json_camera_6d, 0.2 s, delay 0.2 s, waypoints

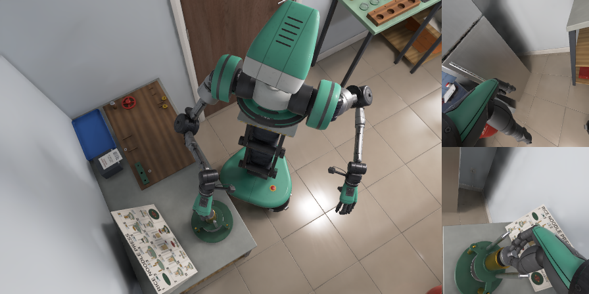R -56 288 1346, 5 38 92, -29 89 -35, 8, tips 15 36 124, 24 58 125, 7 58 125, -10 43 56, -22 42 50. L 575 258 1475, 5 37 93, 18 -92 36, 96, tips 15 12 123, 21 -101 126, 4 -106 126, -13 -107 122, -28 -104 102. Base. Camera 1609, -5 -39 -92
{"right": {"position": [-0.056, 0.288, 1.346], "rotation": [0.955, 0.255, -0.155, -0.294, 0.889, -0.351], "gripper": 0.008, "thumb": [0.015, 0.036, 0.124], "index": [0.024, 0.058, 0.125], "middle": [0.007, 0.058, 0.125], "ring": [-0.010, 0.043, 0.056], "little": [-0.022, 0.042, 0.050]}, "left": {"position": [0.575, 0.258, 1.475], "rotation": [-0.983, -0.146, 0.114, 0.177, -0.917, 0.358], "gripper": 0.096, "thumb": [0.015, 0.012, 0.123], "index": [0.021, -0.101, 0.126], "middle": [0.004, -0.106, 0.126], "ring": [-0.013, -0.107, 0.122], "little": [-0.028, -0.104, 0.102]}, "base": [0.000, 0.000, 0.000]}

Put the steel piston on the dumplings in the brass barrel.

{"right": {"position": [-0.057, 0.289, 1.351], "rotation": [0.949, 0.269, -0.162, -0.310, 0.883, -0.351], "gripper": 0.000, "thumb": [0.016, 0.047, 0.120], "index": [0.022, 0.052, 0.123], "middle": [0.006, 0.054, 0.123], "ring": [-0.010, 0.043, 0.056], "little": [-0.021, 0.042, 0.050]}, "left": {"position": [0.574, 0.258, 1.474], "rotation": [-0.983, -0.147, 0.112, 0.178, -0.915, 0.361], "gripper": 0.096, "thumb": [0.015, 0.012, 0.123], "index": [0.021, -0.105, 0.125], "middle": [0.004, -0.106, 0.126], "ring": [-0.013, -0.107, 0.122], "little": [-0.028, -0.104, 0.102]}, "base": [0.000, 0.000, 0.001]}
